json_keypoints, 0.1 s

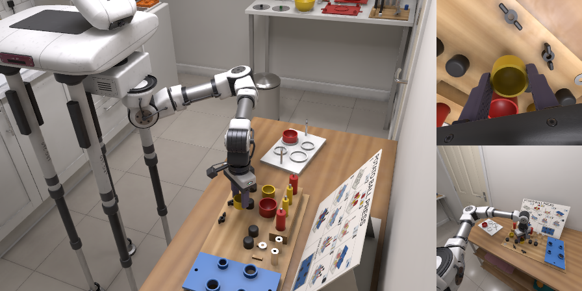R 662 -169 82, 0 0 -100, -79 61 0, 43. Base. Camera 1005 -1050 967, -34 74 -58, 92 38 -6
{"arm": {"points": [662.3, -169.4, 202.5, 687.2, -188.2, 82.4, 637.5, -150.1, 82.5]}, "base": [0.0, 0.0, 0.000]}

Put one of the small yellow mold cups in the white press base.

{"arm": {"points": [674.5, -124.8, 243.6, 697.2, -137.4, 123.6, 652.0, -111.9, 123.6]}, "base": [-0.1, 0.0, 0.000]}
